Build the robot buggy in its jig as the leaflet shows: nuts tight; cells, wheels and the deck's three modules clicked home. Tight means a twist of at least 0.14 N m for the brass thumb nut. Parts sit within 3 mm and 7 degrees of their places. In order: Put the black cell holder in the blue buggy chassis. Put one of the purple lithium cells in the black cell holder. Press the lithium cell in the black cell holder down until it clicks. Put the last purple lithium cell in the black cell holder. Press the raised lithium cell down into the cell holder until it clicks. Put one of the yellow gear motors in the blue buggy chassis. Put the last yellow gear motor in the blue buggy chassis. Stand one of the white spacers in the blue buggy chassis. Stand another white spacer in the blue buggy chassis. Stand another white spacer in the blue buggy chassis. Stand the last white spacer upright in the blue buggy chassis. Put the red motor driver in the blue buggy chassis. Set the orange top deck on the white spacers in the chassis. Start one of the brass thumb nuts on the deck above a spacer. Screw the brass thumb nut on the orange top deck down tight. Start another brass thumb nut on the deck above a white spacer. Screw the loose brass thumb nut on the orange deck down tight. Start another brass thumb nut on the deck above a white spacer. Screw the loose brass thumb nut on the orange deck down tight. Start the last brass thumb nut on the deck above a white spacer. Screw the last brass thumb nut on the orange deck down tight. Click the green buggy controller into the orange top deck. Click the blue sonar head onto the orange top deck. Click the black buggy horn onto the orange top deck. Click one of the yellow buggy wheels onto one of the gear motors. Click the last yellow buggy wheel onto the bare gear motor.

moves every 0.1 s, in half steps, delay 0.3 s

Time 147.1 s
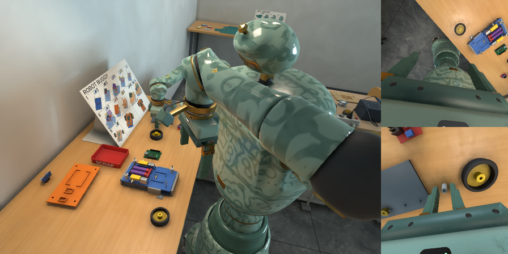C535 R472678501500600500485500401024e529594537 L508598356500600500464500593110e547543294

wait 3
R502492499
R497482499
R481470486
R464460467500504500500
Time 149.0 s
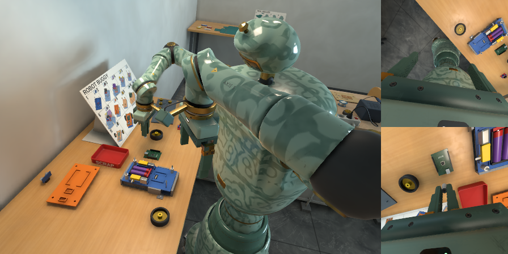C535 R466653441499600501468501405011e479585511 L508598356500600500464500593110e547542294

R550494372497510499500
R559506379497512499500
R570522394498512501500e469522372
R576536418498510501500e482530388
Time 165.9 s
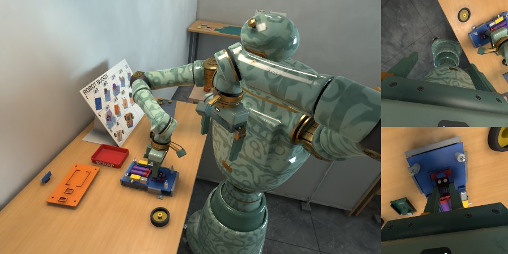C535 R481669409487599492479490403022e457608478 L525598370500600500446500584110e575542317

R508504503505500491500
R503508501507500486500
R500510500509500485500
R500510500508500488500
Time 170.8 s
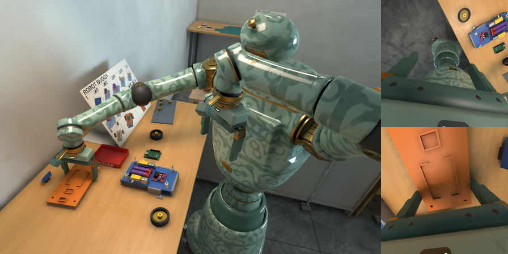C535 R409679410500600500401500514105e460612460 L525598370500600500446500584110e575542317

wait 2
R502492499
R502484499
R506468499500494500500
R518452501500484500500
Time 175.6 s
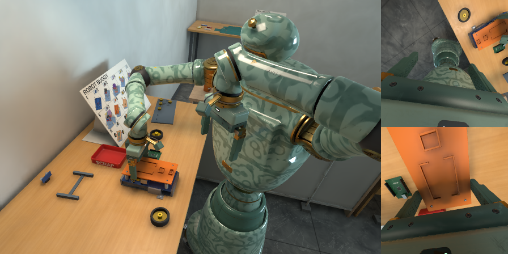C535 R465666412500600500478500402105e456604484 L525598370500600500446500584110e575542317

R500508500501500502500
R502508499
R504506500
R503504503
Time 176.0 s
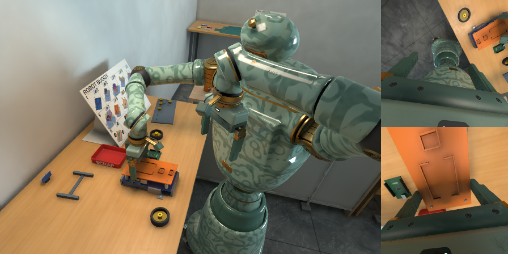C535 R465667412500600500478500402105e457605484 L525598370500600500446500584110e575542317

R500502500
R497502497
R497502499
R501502502
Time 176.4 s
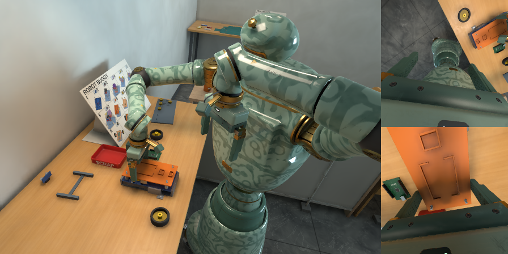C535 R465668412499600501478500402105e457605484 L525598370500600500446500584110e575542317

hold
hold
hold
R500498500500500500500
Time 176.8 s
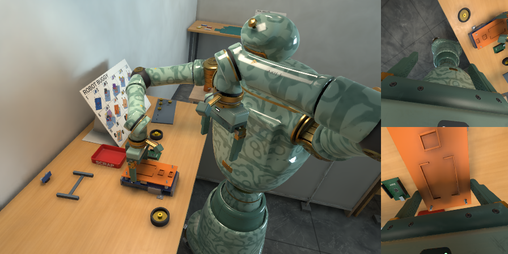C535 R465669412500600500478500402105e457606484 L525598370500600500446500584110e575542317

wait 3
R503500501500500500510
hold
hold
R500498500
R500496500
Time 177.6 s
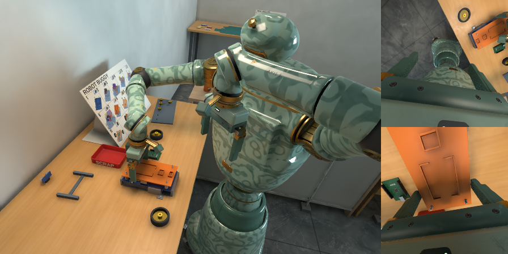C535 R465669412500600500478500402110e457606484 L525598370500600500446500584110e575542317

R500492500
R502482506500498500500
R503464516501496502500
R503456538500488500500
R503466579500472500500
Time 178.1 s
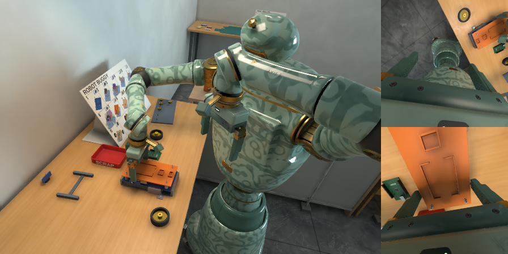C535 R465667412500600500479500402110e457605484 L525598370500600500446500584110e575542317

R506482615500460500460
R505496635500454500460
R508506636502452499460
R508512636502452499463
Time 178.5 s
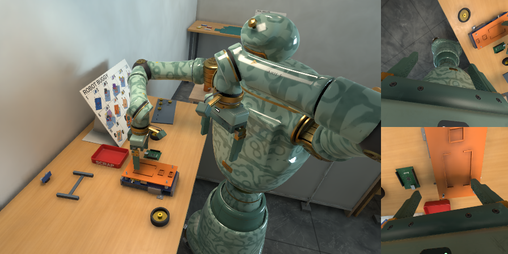C535 R466660431499600499501499400086e459599500 L525598370500600500446500584110e575542316

R507514634502452499500
R506516637502452499500
R508518636502452499500
R507518634502452499500
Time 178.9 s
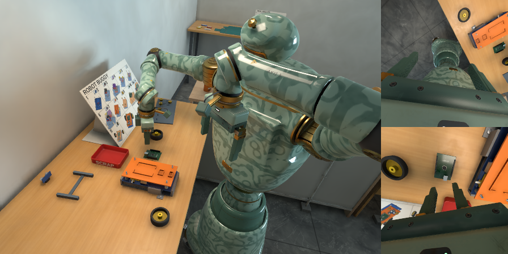C535 R467662455499600499531499405034e474594527 L525598370500600500446500584110e575543316

R507518634502450499500
R507520634502452499500e617468559
R506520637502452499500e610472542
R505518635503452501500
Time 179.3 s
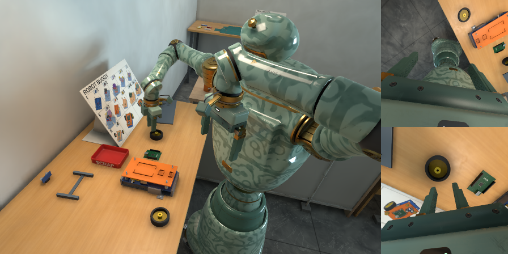C535 R468666483500600499562499421034e497588546 L525598370500600500446500584110e575542316

R506518637503450501500
R507516634502450499500
R505514635502452499500e559474505
R505512628500454500500e545484503
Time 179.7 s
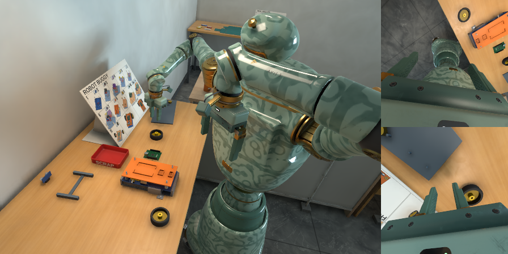C535 R469670511500600500585500447034e518581553 L525598370500600500446500584110e575542317

R506510615500458500500e529488501
R504506585502468499500e515492500
R503502553503480501500
R499500522
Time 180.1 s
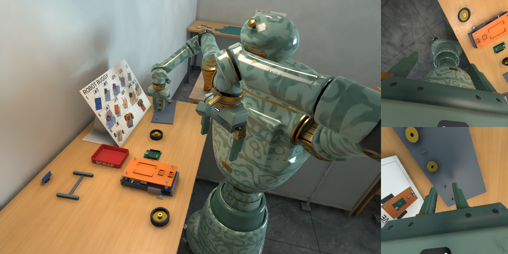C535 R471674540500600500598499479034e528576554 L525598370500600500446500584110e575542317

hold
hold
R499512498
R497522499499498498500
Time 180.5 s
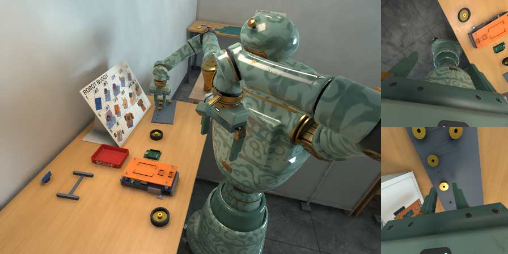C535 R471674545500600500599500486034e529576554 L525598370500600500446500584110e575542317

R497526499
R499520498500500500500
R502512499
hold
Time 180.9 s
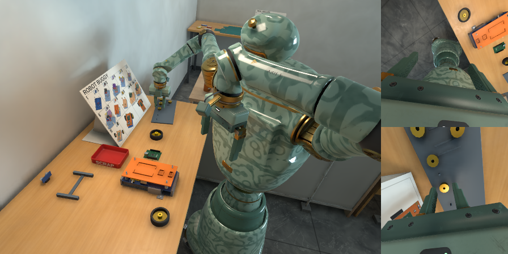C535 R470678545501600500599499486034e527578554 L525598370500600500446500584110e575542317

hold
R500500500500500500466
hold
hold
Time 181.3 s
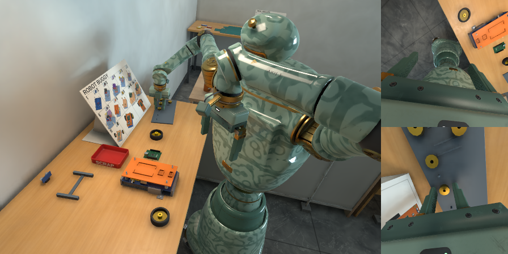C535 R470679545500600500599500486034e526578554 L525598370500600500446500584110e575542317

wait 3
R500492500
R499484498
R501468491500496500500
R499456477500488500500
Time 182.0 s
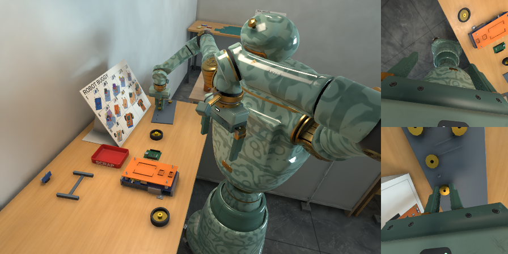C535 R470679545501600500599500486020e526578554 L525598370500600500446500584110e575542317

R494452441500468500500e503482497
R490454406500448500500e485486496
R487464384500436500500e465492495
R487472377499432498500e447500494
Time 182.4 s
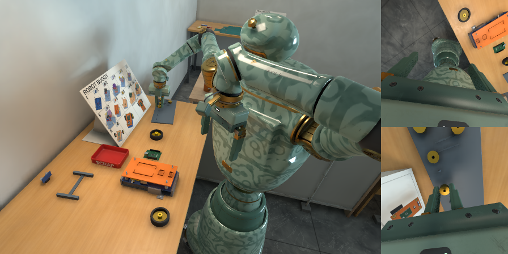C535 R470672541500600500600500492020e528574553 L525598370500600500446500584110e575542317

R488478375499432498500e435510491
R488482377500434500500e427518488
R488486375498434501500e419530483
R487486373498432501500
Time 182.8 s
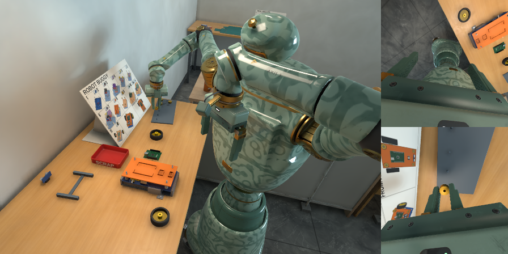C535 R467665517500600501593499538020e518574552 L525598370500600500446500584110e575542317

R488488375499432498500
R486490376499434498500
R485490374500434500500
R487492373498432501500
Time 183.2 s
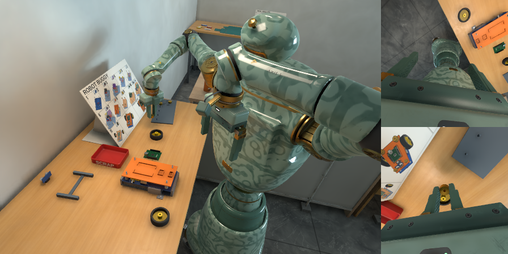C535 R465662491500600501564500577020e499582547 L525598370500600500446500584110e575542317

R487492373498432501500
R487494373498432501500e411556399
R488494375500434500500
R488494375500434500500
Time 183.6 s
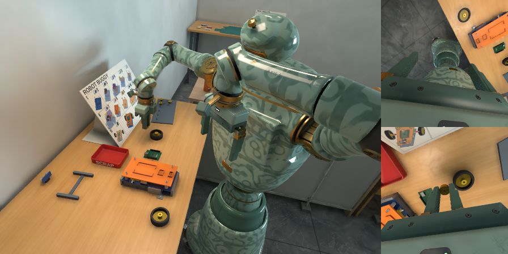C535 R462660465500600500520500598020e478597532 L525598370500600500446500584110e575542317

R489496378500436500500
R490498389498442501500
R493498418498456501500
R496498450498472501500
